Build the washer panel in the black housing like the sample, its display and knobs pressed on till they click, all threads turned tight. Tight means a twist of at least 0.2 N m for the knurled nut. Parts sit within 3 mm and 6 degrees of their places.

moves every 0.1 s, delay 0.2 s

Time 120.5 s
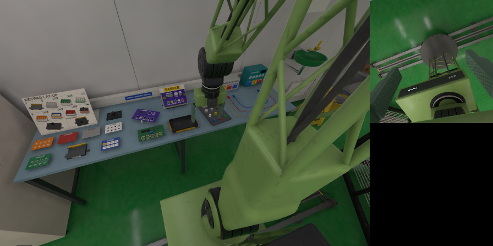C549 R519613356500600499598500519104e532461284

hold
B500503498
B500509493
B500518486
B500528480
B499537474
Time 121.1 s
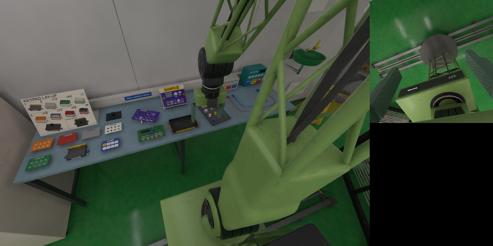C549 R519613356500600499598500519104e532461284

B498544468
B497550463
B495556459
B493560456
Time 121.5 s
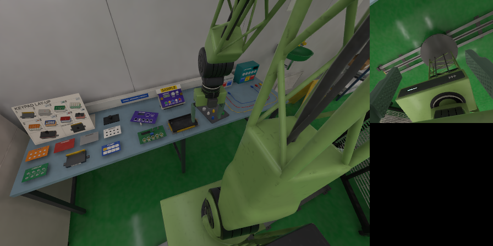C549 R519613356500600499598500519104e534461285

B490563453
B488564452
B486564452
B483563453
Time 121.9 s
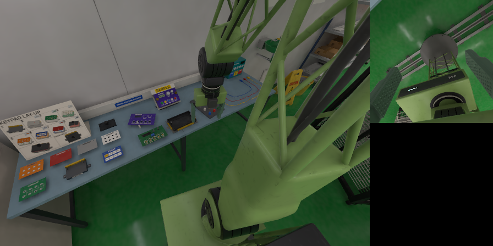C549 R519613356500600499598500519104e534461285

B481560455
B481555458
B481549462
B482542466
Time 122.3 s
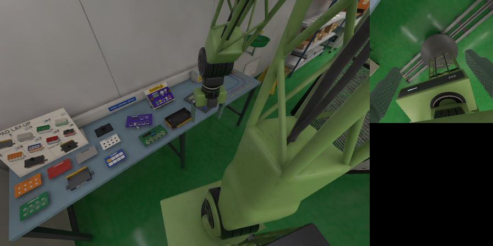C549 R519613356500600499598500519104e534461286

B484535471
B486528477
B490520483
B494512490
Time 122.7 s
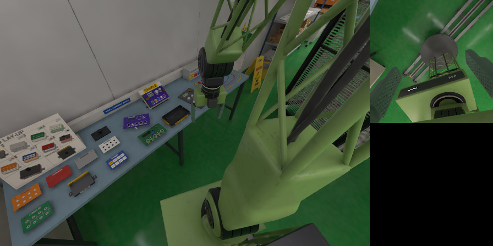C549 R519613356500600499598500519104e533461285

hold
hold
hold
hold
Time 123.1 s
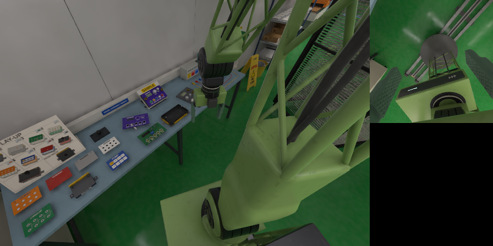C549 R519613356500600499598500519104e532461284

hold
hold
R492506507500499500500
R484513516500497500500
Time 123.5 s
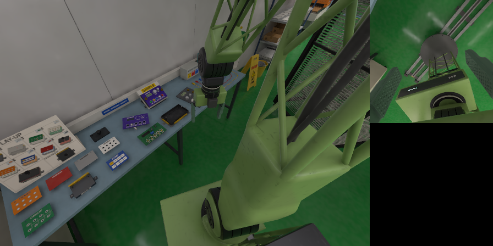C549 R519613356500600499598500519104e532461284

R476521525500495500500
R471525529500494500500
R467527531501494500500
R466529531501494501500
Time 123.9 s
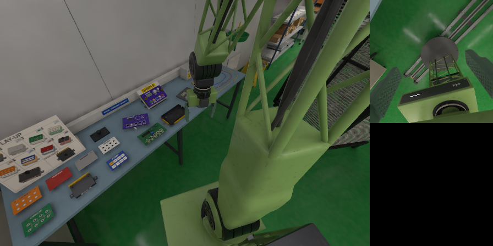C549 R509622365501600499597500525104e526463303

R468530529500494501500
R468531528500494501460
R467533527501493500460
R468534525501493500460
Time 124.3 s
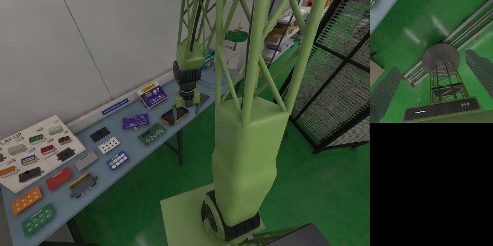C549 R496633377500600499594500533104e517468321

R468535524500494501460
R469536523500494501460
R469537521501494500471
R469538521501494500500
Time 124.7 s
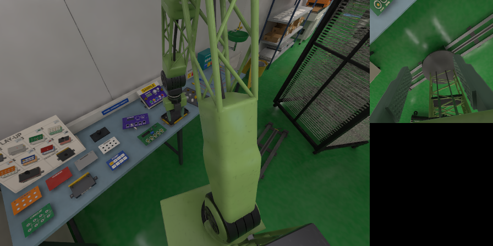C549 R482649388500600499591500542058e503478343

R469538521500494501500
R470537521500494501500
R469537521501494500500
R469538521501493500500
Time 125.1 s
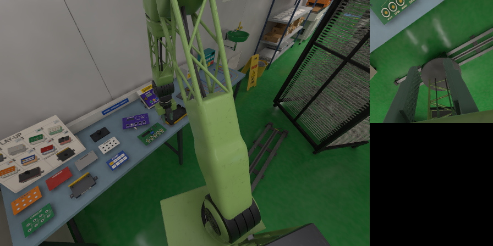C549 R468666397500600499586500550036e488492361

R469538521500493501500
R470537521500494501500
R469537521501494500500
R469538521501494500500
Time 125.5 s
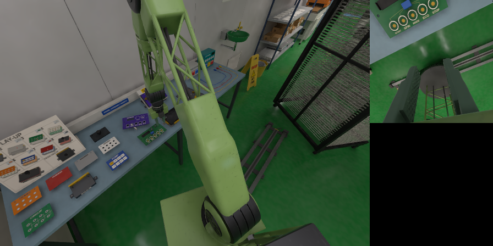C549 R454683407500600499581500559036e474507375

R469538521500494501500
R470537521500494501500
R470536521501494500500
R471534519501494500500
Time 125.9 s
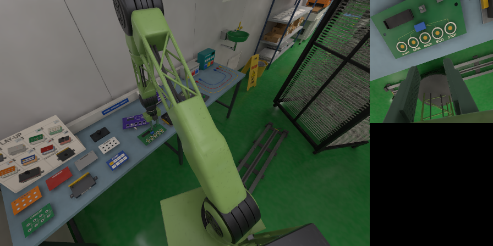C549 R440700416500600499575500566036e461524386

R477528515500495501500
R485519511500497501500
R493509506
hold
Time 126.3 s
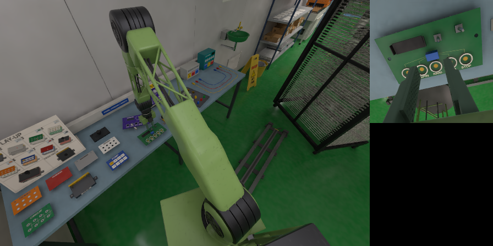C549 R429713423500600499569500572036e451539393

hold
hold
R503510497
R506521495500499500500
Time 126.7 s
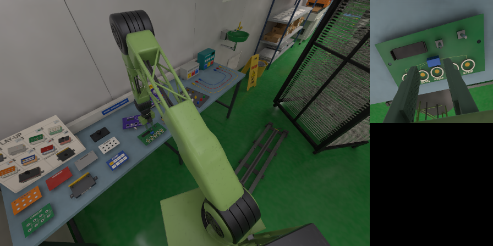C549 R428715424500600500569500572036e450542394

R506527495
R505527495
R504523496
R502519498
